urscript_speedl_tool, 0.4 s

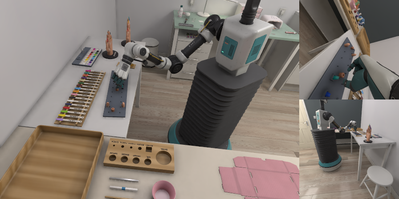R -131 684 881, -43 90 1, -4 0 -100, 15, tips 15 25 124, 15 68 125, 6 43 74, -10 40 66, -22 39 60. Base. Camera 1516, 6 66 75, 100 -8 0

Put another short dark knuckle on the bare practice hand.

speedl(in_tool([-0.020, 0.000, -0.024, 0.12, 0.80, 0.49]), a=5)
rq_move(214)
set_thumb([0.000, 0.000, 0.000])
set_index([0.000, 0.000, 0.000])
set_middle([0.000, 0.000, 0.000])
set_ring([0.000, 0.000, 0.000])
set_little([0.000, 0.000, 0.000])
set_base([0.000, 0.000, 0.000])
